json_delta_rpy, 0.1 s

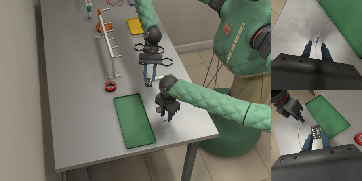R 697 108 919, 35 62 -70, 87 -50 0, 29. L 690 288 830, 0 0 -100, 40 -92 0, 32. Camera 1184 1106 2021, -26 -63 -73, -92 39 -1

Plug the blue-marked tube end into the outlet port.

{"right": {"grip": 0.00}, "left": {"position": {"x": 0.5, "y": 0.2, "z": -5.4}}}
